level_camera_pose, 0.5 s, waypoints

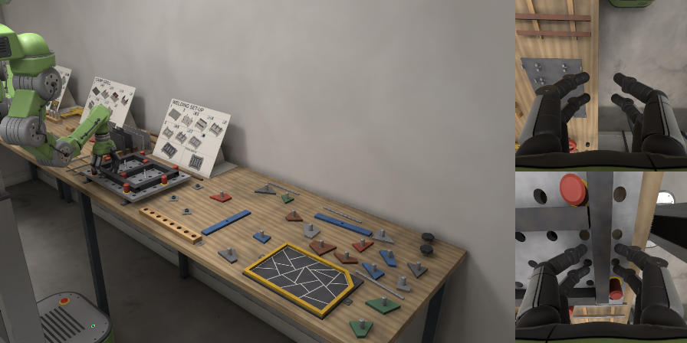R -648 814 1795, 0 100 0, -67 -1 -74, 39, tips 19 -27 147, 18 27 147, -18 27 147, -18 -27 147. L -1165 718 2124, 0 100 0, -67 0 -74, 34, tips 19 25 146, 18 -25 147, -18 -25 147, -18 25 147. Base. Camera 873, 0 41 91, 100 0 0
R338703699500600500433499426039t500500500i500500500m500500500r500500500 L209679781500600500433500426034t500500500i500500500m500500500r500500500 B500500500

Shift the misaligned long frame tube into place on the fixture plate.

R338703699499600500433499426020t500508499i500494499m500494499r500506499 L209680781500600500433500426034t500501500i500499500 B500501500
